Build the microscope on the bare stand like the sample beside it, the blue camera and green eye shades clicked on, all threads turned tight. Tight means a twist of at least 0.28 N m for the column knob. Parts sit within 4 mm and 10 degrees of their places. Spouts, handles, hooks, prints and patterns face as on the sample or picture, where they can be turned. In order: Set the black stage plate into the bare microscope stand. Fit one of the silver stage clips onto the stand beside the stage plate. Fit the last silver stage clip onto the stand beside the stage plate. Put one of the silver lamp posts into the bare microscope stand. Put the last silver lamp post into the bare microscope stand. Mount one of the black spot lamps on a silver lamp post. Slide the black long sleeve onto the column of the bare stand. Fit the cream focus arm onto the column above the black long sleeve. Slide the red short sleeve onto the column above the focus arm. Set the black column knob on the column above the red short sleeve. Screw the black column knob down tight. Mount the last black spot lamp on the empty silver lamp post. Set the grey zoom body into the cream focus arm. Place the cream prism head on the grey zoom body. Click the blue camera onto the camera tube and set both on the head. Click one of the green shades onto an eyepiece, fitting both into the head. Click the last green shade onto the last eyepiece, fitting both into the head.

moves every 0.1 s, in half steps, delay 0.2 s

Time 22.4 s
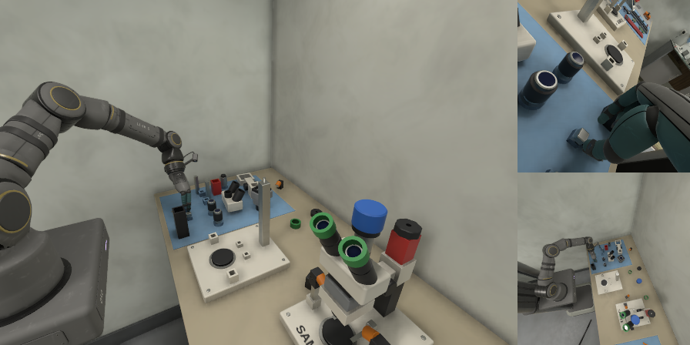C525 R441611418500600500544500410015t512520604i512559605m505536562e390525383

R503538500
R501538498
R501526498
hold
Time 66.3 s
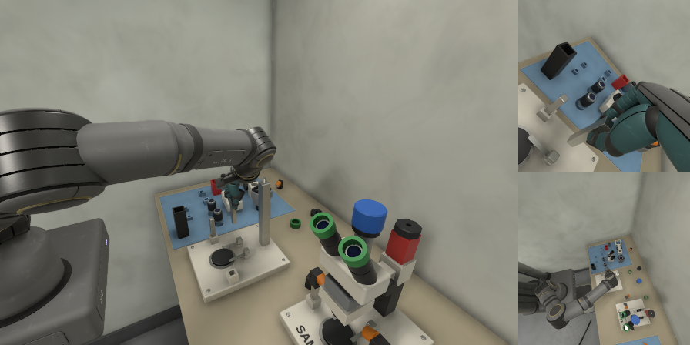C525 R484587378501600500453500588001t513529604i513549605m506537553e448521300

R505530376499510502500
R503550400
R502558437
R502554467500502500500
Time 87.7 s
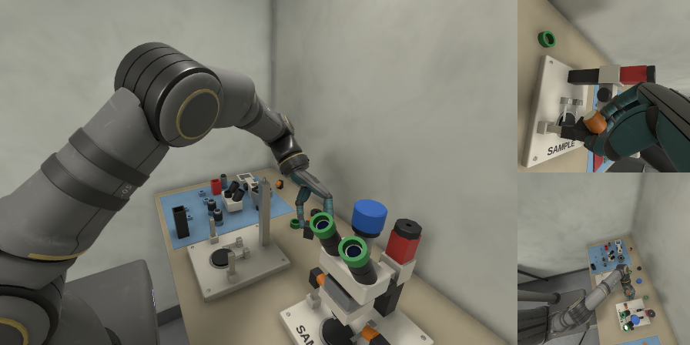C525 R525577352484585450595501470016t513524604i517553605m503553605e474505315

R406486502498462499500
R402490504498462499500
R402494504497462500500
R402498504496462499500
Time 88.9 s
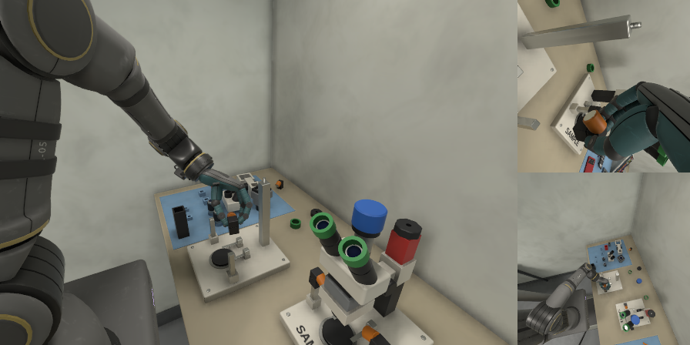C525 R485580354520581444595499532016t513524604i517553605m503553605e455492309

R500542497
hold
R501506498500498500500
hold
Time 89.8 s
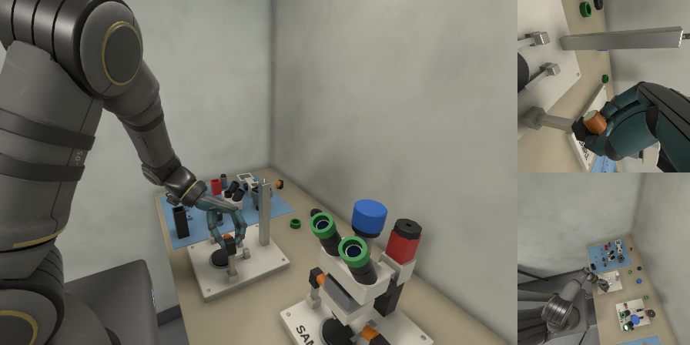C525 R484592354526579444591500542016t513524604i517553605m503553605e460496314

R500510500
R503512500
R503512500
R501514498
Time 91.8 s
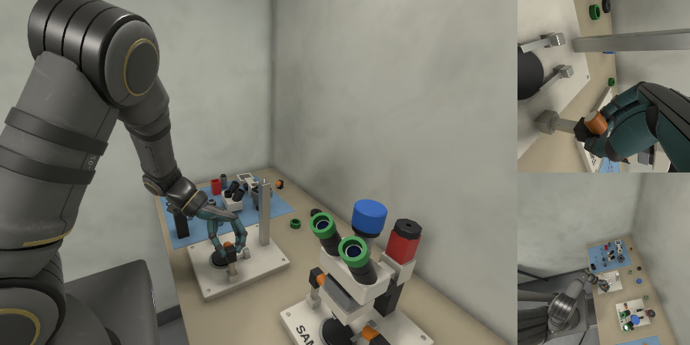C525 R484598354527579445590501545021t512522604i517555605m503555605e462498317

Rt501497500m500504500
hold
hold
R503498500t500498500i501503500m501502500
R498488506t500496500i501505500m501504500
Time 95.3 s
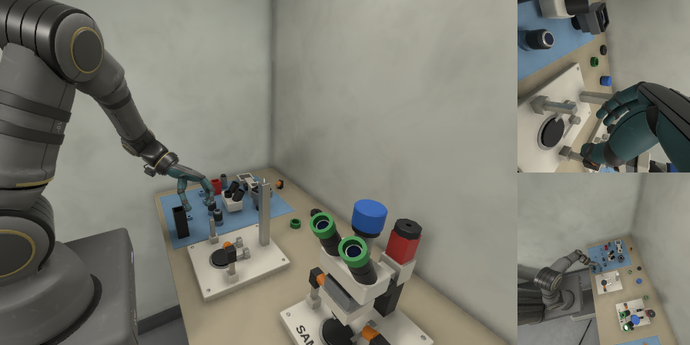C525 R456587389527579445589501545035t513515604i518563605m504563605e428495347

B483566500
B484562500
B486555501
B489548501
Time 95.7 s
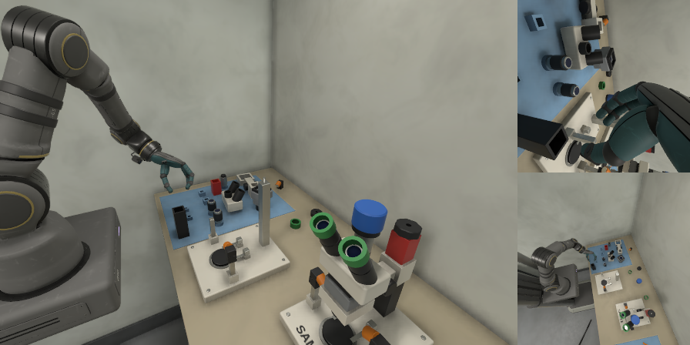C525 R435587413527579445589500545035t513515604i518563605m504563605e410494368

B491538500
B493528500
B495517500
hold
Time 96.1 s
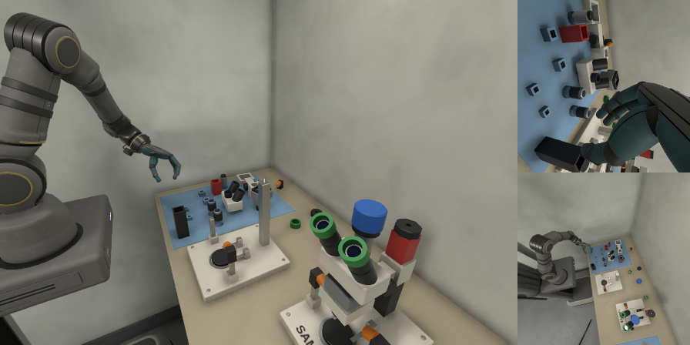C525 R424587425527579445589501545035t513515604i518563605m504563605e399494380

hold
hold
hold
hold
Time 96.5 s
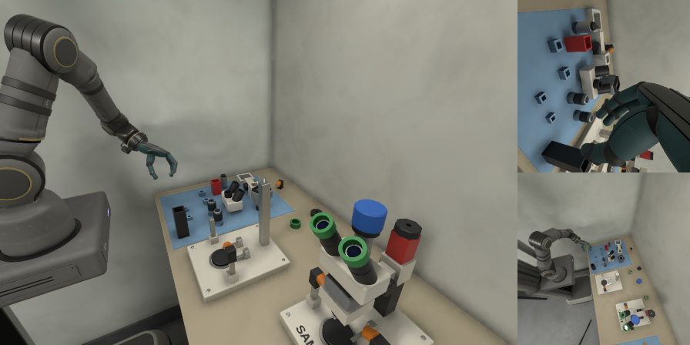C525 R423587427527579445589501545035t513515604i518563605m504563605e398494382

hold
hold
R501492498500496507500t500496500i500503500m500504500
R503484500500492513500t500493500i500506500m500507500
R504472498500486523500t500494500i500506500
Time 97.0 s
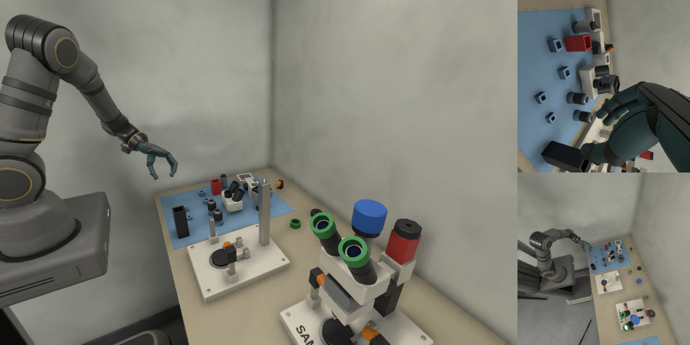C525 R423587427527579445589501545036t513515604i518564605m504563605e398494382

R506468495499482532500
R508470489500478537500
R512478484500474540500
R516488479502472541500
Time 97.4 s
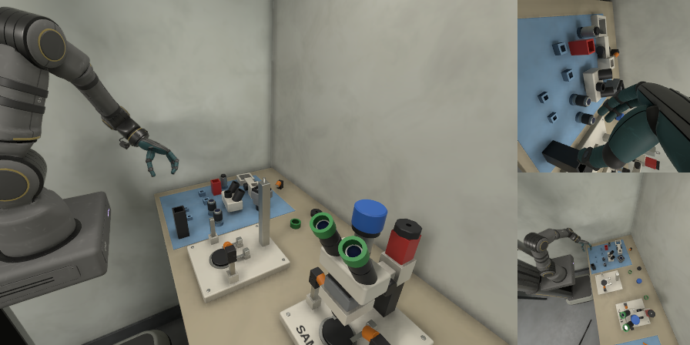C525 R423582427519582447584514553048t512509604i518570605m504570605e393490374

R520496477502472541500
R522500474504472541500
R523502472504472541500
R523504472507472540500
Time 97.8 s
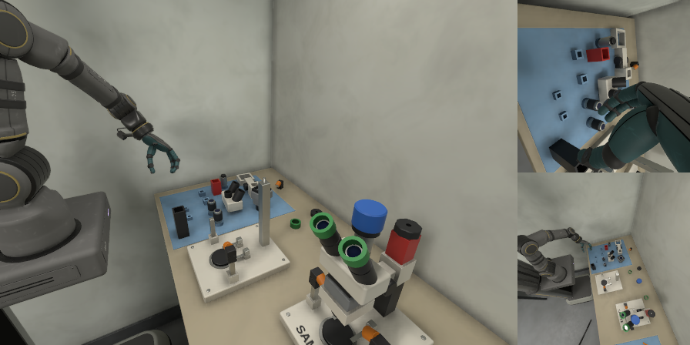C525 R424581424509585449572530563049t512509604i518570605m504570605e385487367

R523506472507472540500
R524506471510472540500
R524508471510470540500
R526510469511470538500
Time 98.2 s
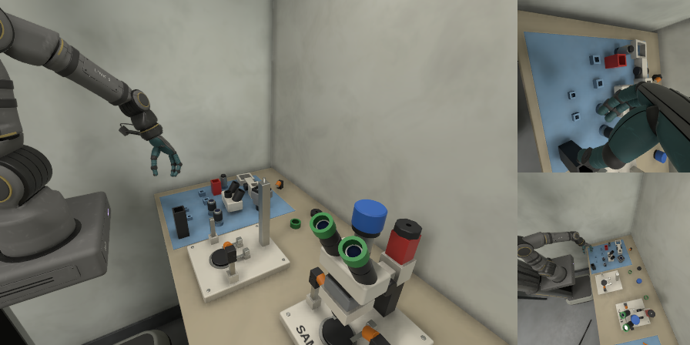C525 R428582419496588452550543575049t512509604i518570605m504570605e383487365

R524510471511470538500
R524512471513470540500
R524512468513470540500
R524512468516470539500
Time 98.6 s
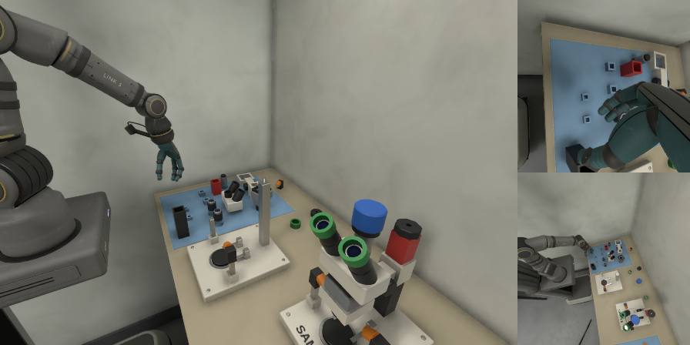C525 R431584415484588456528547584049t512509604i518570605m504570605e390488363

R524512468517470538500
R524512468518472536500
R523514470518472536500
R523514470518472536500
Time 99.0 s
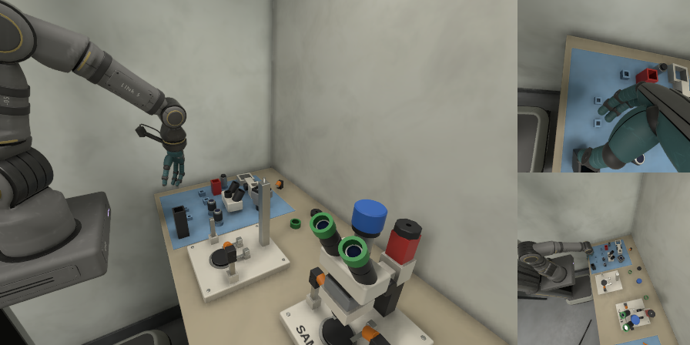C525 R434586410473588460507543590049t512509604i518570605m504570605e402491360

R523516470521472536500
R523516470521472536500
R521516468524472535500e579558464
R522518471524474535500e575564466
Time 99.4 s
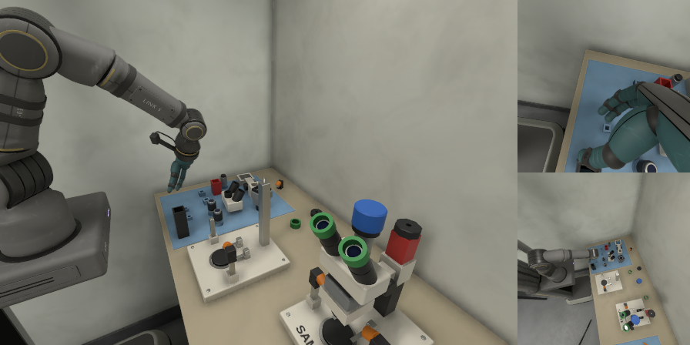C525 R437588406462585464485533593049t512509604i518570605m504570605e414498356

R520520473524474535500
R517524478523476532500
R512526484523476530500
R507526490518482523500
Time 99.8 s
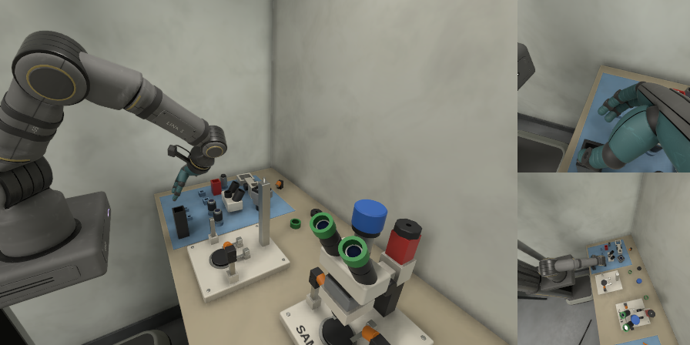C525 R440591401451581468466516593049t512509604i518570605m504570605e426508351

R504522495514486518500
hold
hold
R500502500
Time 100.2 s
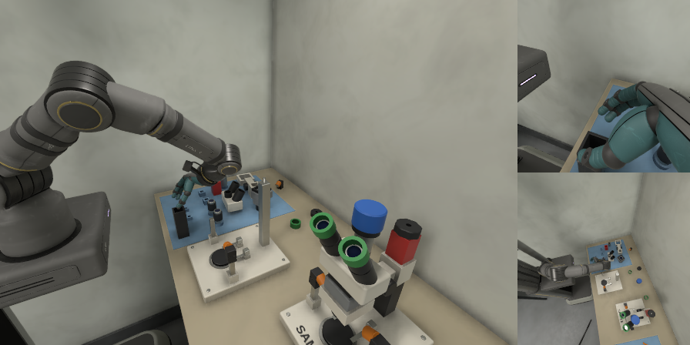C525 R441595400443577471455501589049t512509604i518570605m504570605e432516350

hold
hold
hold
R502512497
R505524494
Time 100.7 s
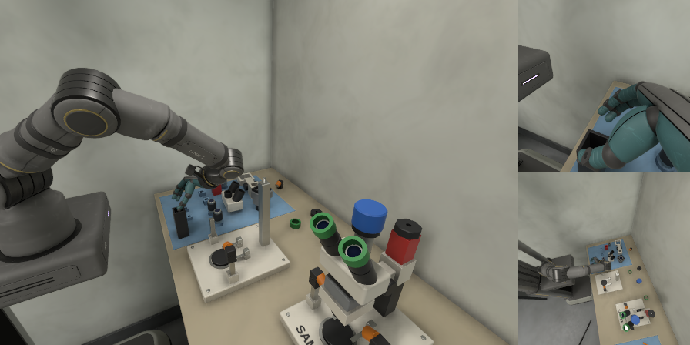C525 R441595400443577471455500589049t512509604i518570605m504570605e432517350

R506536495
R505540496
R501540498
R500536500
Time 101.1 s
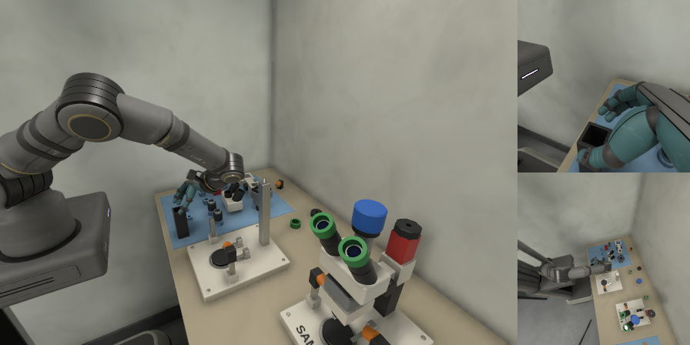C525 R442601399443577471455500589049t512509604i518570605m504570605e434520350

R500524500
R500512500
hold
Rt500504500i500497500m500497500
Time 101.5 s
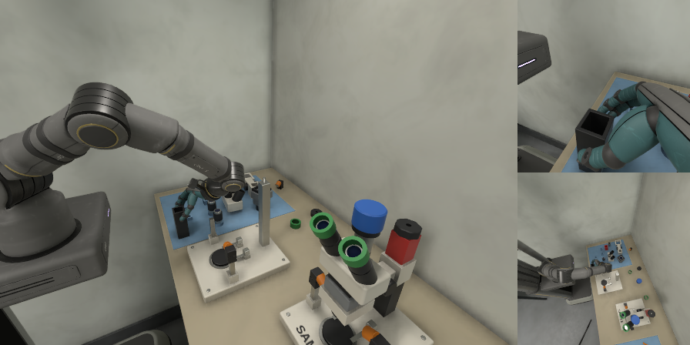C525 R442605399443577471455500589049t512509604i518570605m504570605e436522351

Rt500510500i500492500m500492500
Rt500513500i500488500m500488500
Rt500511500i500488500m500488500
Rt500501500i500499500m500499500
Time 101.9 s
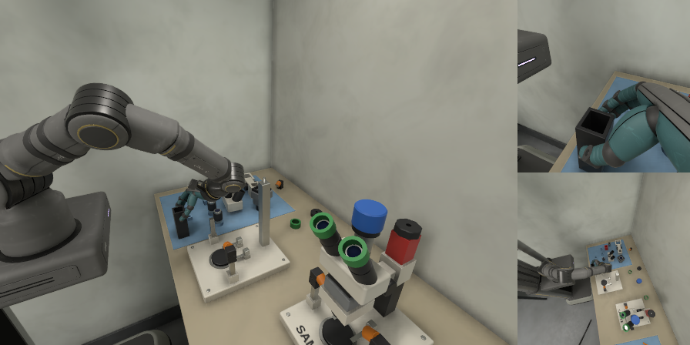C525 R442605399443577471455500589033t512517604i518563606m504563605e436522351

Rt501508498i500496499m500500499
Rt502517495i499492497m500498498
Rt502519495i499489497m500495498
R500500500i499488497m500494498
Rt501519495i500485496m500491498
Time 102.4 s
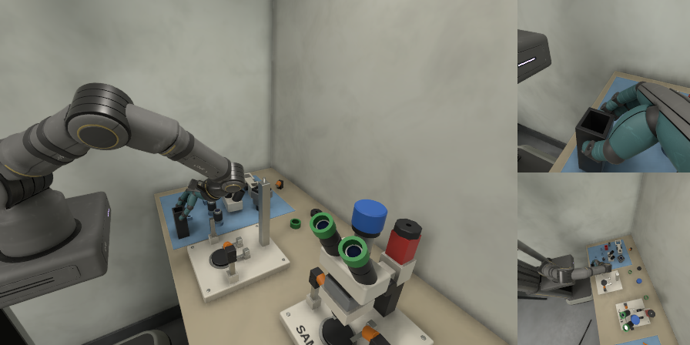C525 R442605399443577471455500589029t513520604i518561605m504562605e436522351

hold
Rm500492498
hold
hold
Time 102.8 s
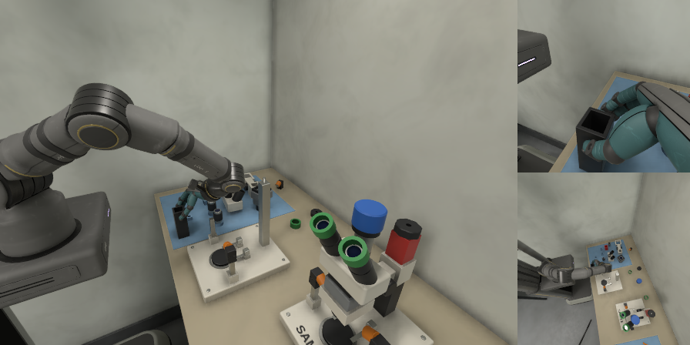C525 R442605399443577471455500589028t512519604i518560605m504560605e436522351

R501482498
R501464498500502500500
R501442498500508497500
R501426498500516493500
R505414496500526487500
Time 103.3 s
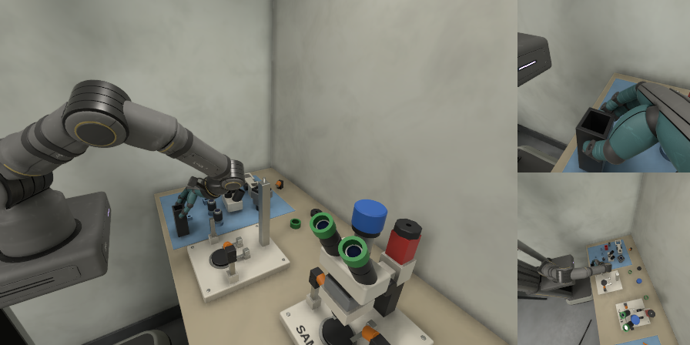C525 R442599399443577472456500590028t512519604i518560605m503560605e434520350

R512410494501532486500
R524414491501534486500
R537422488501536486500
R548430483500536487500
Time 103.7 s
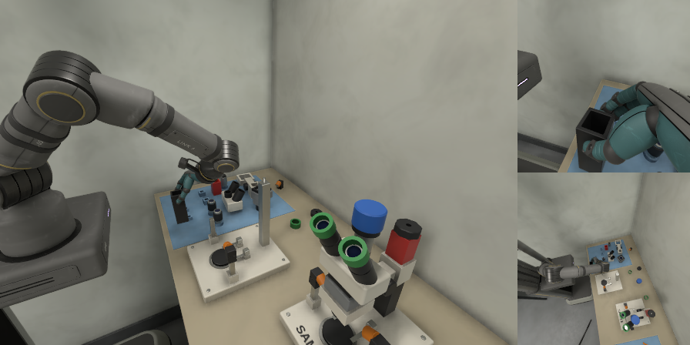C525 R444587399445581480470503595028t512519604i518560605m503560605e425508347

R554436481501538488500
R557440480502538491500
R562444481502538491500
R563448480503538492500
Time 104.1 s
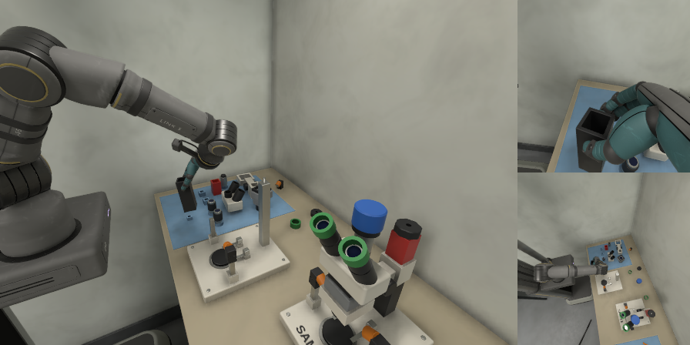C525 R452576396448585492491504599028t512519604i518560605m503560605e418502345

R566448479503538492500
R566450479503538492500
R566448479504538495500
R566448479504538495500
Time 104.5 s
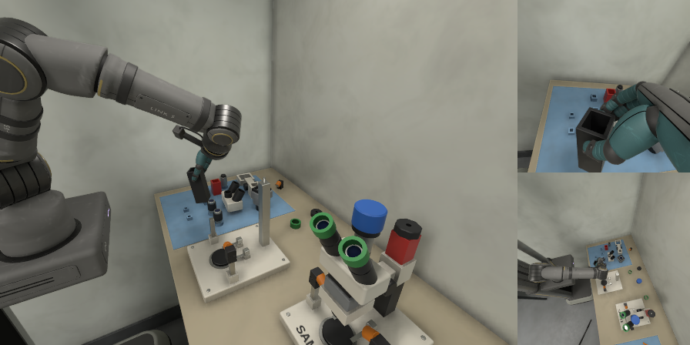C525 R462568394451587504512502599028t512519604i518560605m503560605e415500343

R564448478504538498500
R564450478504538498500
R564450478506540499500
R566450479504540501500
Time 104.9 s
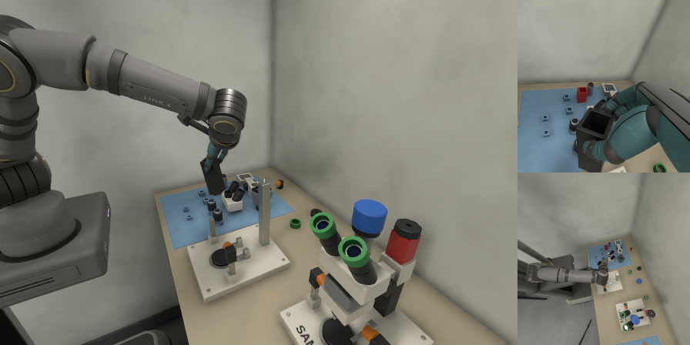C525 R474559390455588517535500594028t512519604i518560605m503560605e414499342

R564450481506540502500
R564450481506538502500
R564450481508538503500
R564450481508538506500
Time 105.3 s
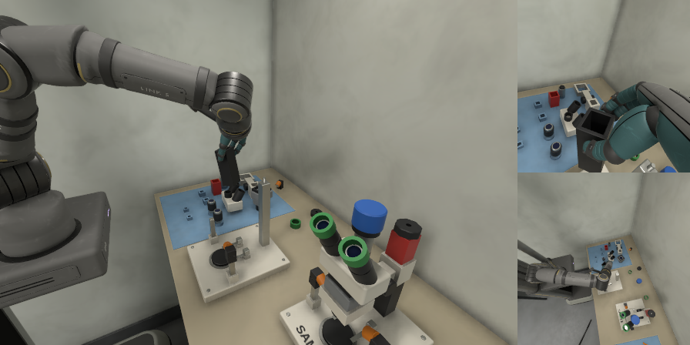C525 R484551388460587529555497584028t512519604i518560605m503560605e414500342

R563450480508538506500t503520494i499487497
R563454480508538509500
R561458478508538509500
R559466482508536509500
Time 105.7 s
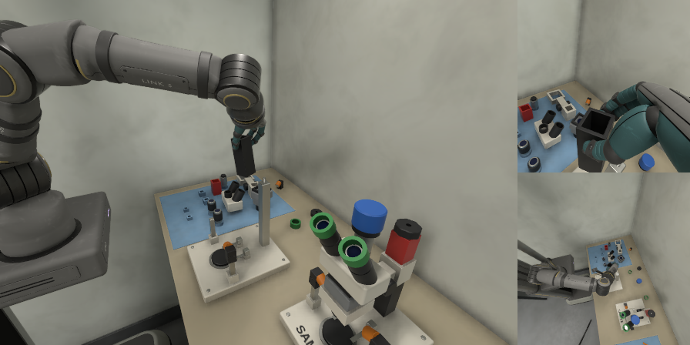C525 R495543385464584541571496570028t513519604i518560605m503560605e416502341

R553476482508536509500
R542502487509534512500
R530524490509532512500
R516538495507526510500
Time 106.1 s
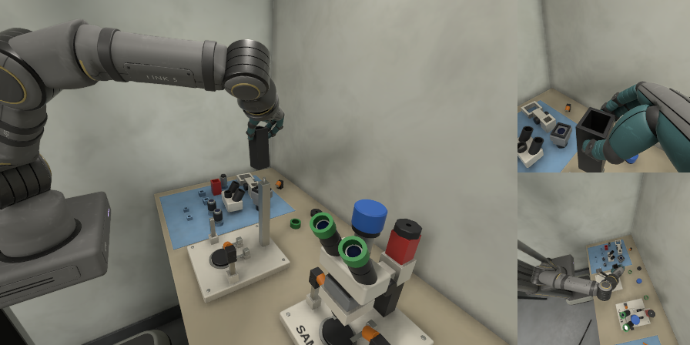C525 R503540382468579552584498555028t513519604i518560605m503560605e419504341

R508538496505520506500
R502528497
hold
hold
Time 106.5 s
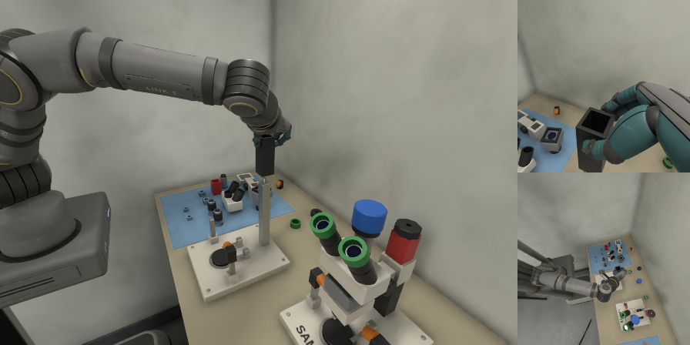C525 R504546382471577557589500546028t513519604i518560605m503560605e418503340

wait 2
Rt501519495
hold
R499498502
hold
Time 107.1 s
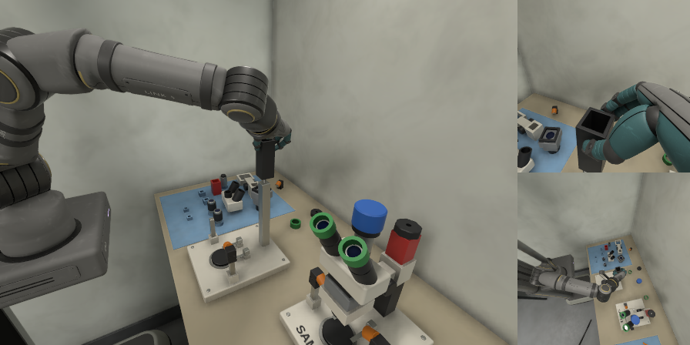C525 R504546382471577557589500545028t513519604i518560605m503560605e418503340

hold
hold
hold
R500500500
R500504500
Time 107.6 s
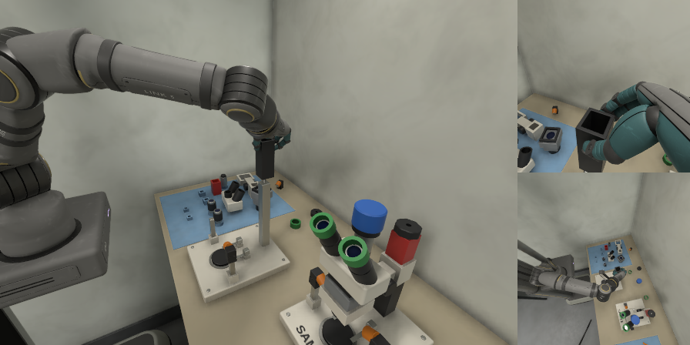C525 R504546382471577557589500546028t512519604i518560605m503560605e418503340

R499506502
R499508502
R499508502
R500510500
R500512500
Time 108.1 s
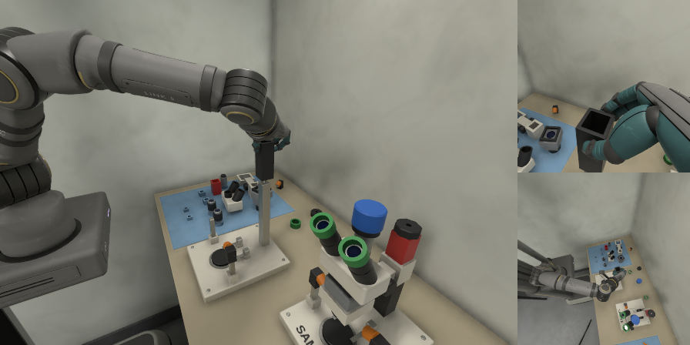C525 R504547382471577557589500546028t512519604i518560605m503560605e418503340

R500514500
R500514500
R500514500
R500512500
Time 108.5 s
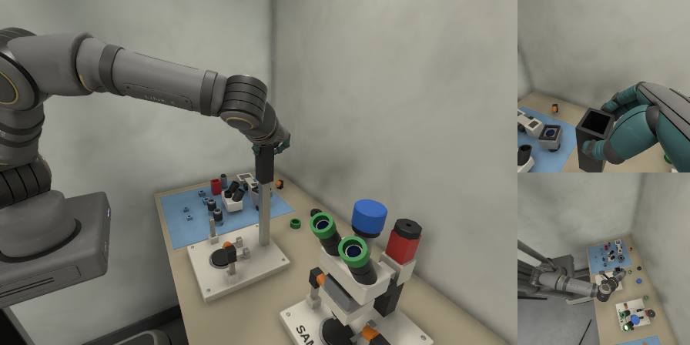C525 R504550382471577557589500546028t512519604i518560605m503560605e418503340

R500512500
R500510500
hold
hold
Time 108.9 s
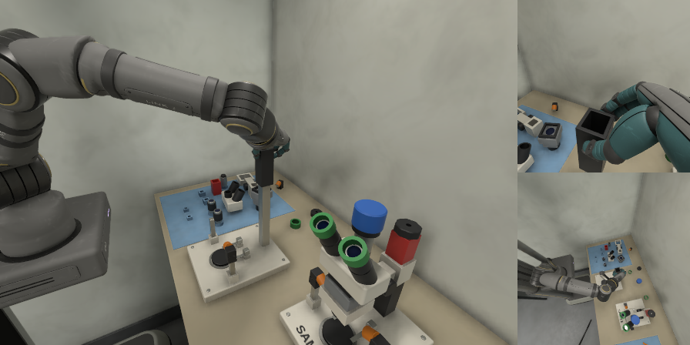C525 R504552382471577557589500546028t512519604i518560605m503560605e418504340

hold
hold
R500520500
R500540500
R501564498
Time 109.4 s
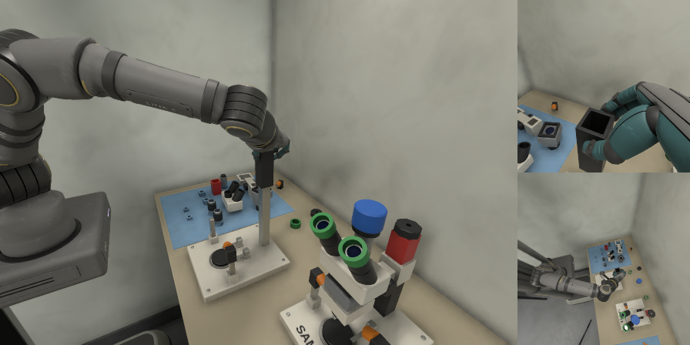C525 R504553382471577557589500546028t512519604i518560605m503560605e418504339

R501576498
R501584498499500502500
R500588500
R500588500
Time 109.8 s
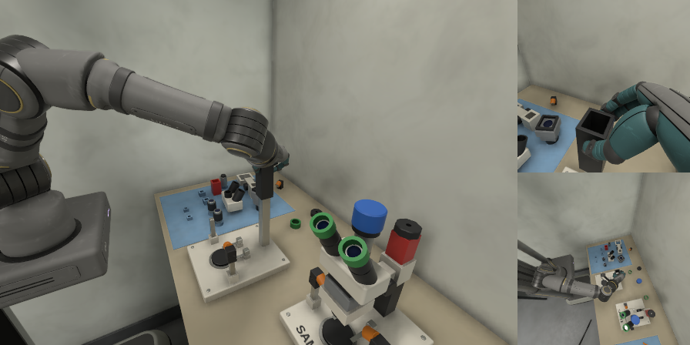C525 R504565382471577557589500546028t512519604i518560605m503560605e421507338

R500588500e524538478
R500588500500500500500t501520494e524540478
R500588500
R500588500
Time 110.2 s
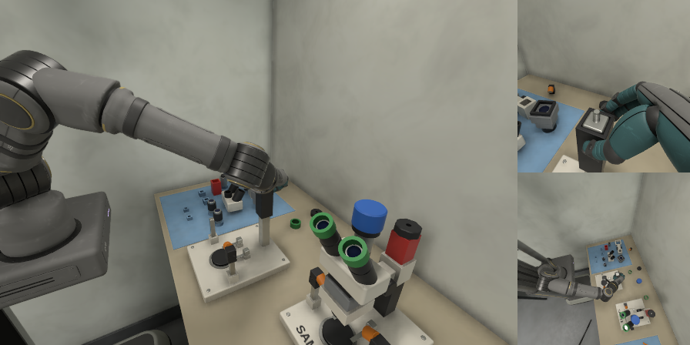C525 R504578382470577557589501546028t512519604i518560605m503560605e425512335

R500586500
R500580500
R500570500
R500554500
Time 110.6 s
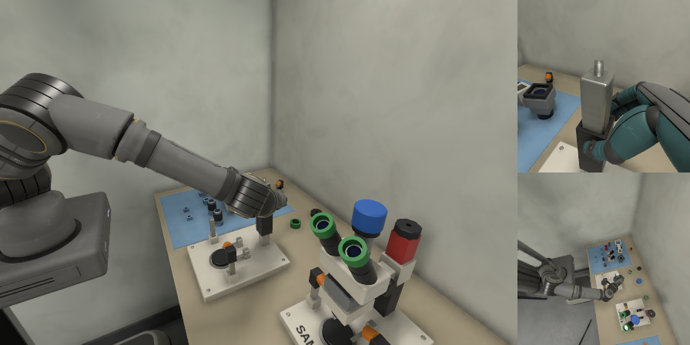C525 R504594382470576557589501546028t512519604i518560605m503560605e428519332

R500538500
R500520500
hold
hold
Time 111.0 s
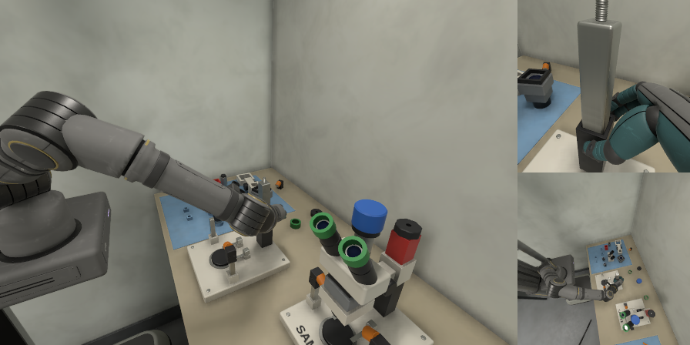C525 R504600382470576557589501546028t512519604i518560605m503560605e431523331

hold
Rt501510498i500493499m500496499
Rt499500500i499500500m500499500
Rt500499500i500501500m500501500
Rt500499500i500502500m500502500
Rt500499500i500502500m500503500
Rt500498500i500503500m500503500
Rt500495500i500504500m500503500
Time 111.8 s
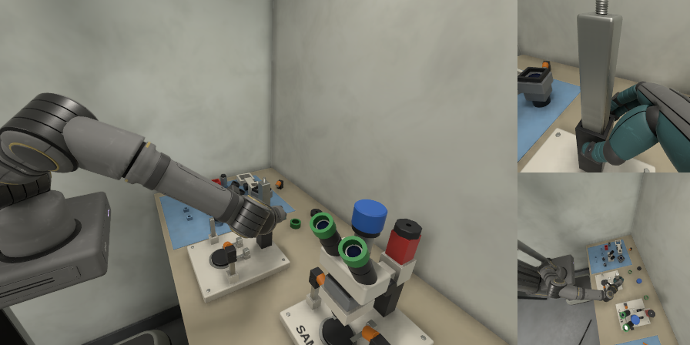C525 R504600382470577557589501546033t512517604i518562605m503562605e431523331

Rt500496500
Rt501498500
Rm500501500
R504492495t501496500i500504500m500505500
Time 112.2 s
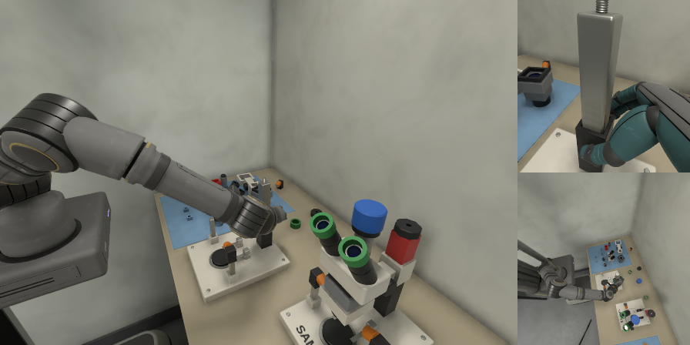C525 R504600382470577557589501546040t512513604i518566605m503565605e431523331

R509478484t500496500
R514452475499504502500
R513426472496510502500m500501500
R508398479492518501500t500495500i500505500m500504500
R504378488488526503500t500495500i500505500m500505500
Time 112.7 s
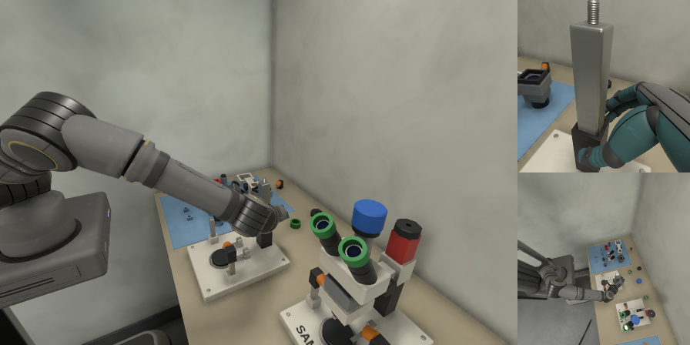C525 R505596380471577557589501545048t513509604i518569605m503570605e429521332

R500370500486532502500i500504500
R497376510485536504500
R495392524488536503500
R494414535488538503500t500499500
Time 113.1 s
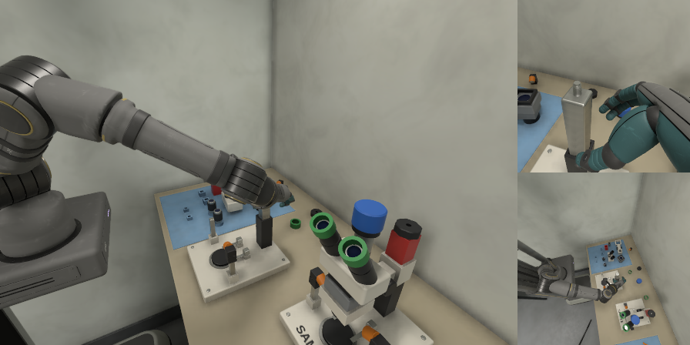C525 R506575378479580555596505529057t512505605i518574606m503575605e420506338

R491438548488538503500
R489460562488538503500
R488478573490538503500
R486494582492540501500
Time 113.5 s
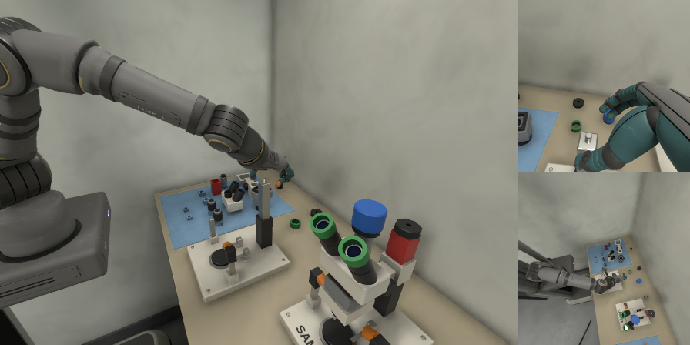C525 R506564383488584553599508511058t512504605i518574606m503575605e411497348

R487506588493540502500
R486512592494540501500
R486516595494540501500
R485518596497540500500
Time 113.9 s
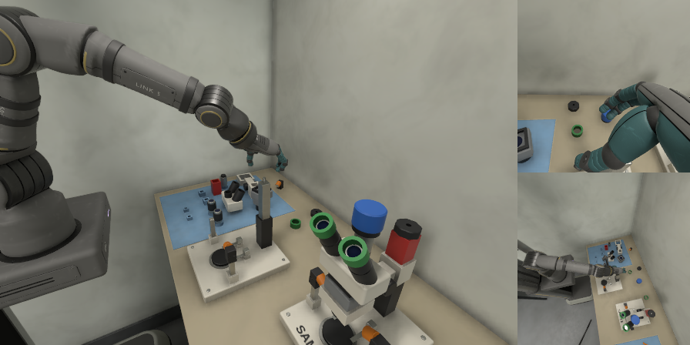C525 R503563398499586551599510486058t512504605i518574606m503575605e407493358

R485518599497540500500
R485518599498540499500
R485518599498542499500
R485518599501542498500
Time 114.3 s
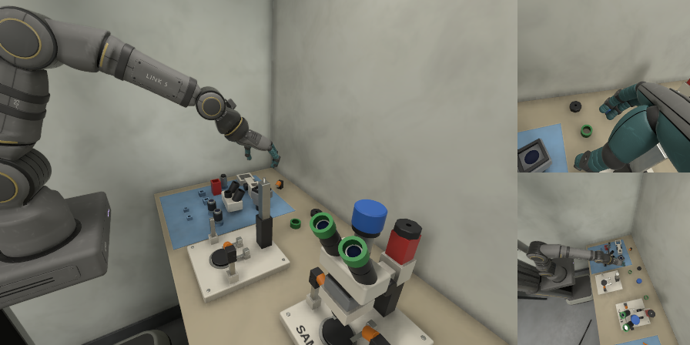C525 R501567413509587548593510465058t512504605i518574606m503575605e404494372

R484516598501542498500
R484518598502540497500
R484518598504540498500
R485520596505540496500
